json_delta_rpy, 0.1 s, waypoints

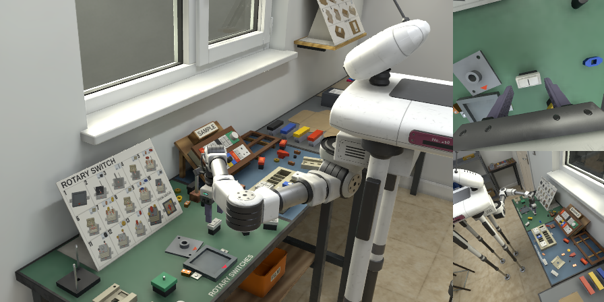R 631 59 71, -1 0 -100, -4 -100 0, 63. Base. Camera -72 1303 971, 43 -80 -42, -88 -48 3

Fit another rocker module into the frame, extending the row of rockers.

{"arm": {"position": {"x": -0.1, "y": 0.1, "z": -4.0}}, "base": {"forward": -0.5, "left": 0.0, "turn_left": 0.0}}
